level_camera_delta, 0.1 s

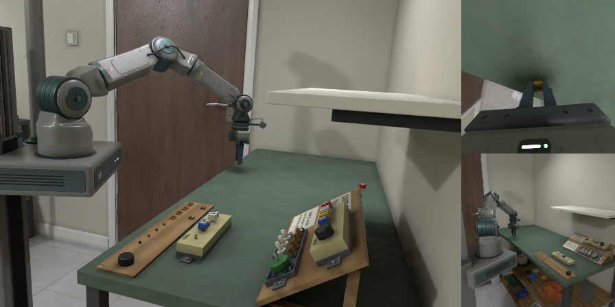R 51 317 1409, 0 100 0, 19 0 -98, 18. Base. Camera 1164, 1 20 98, 100 -6 0

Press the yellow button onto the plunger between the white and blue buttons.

R498478487500503500491 B500500500
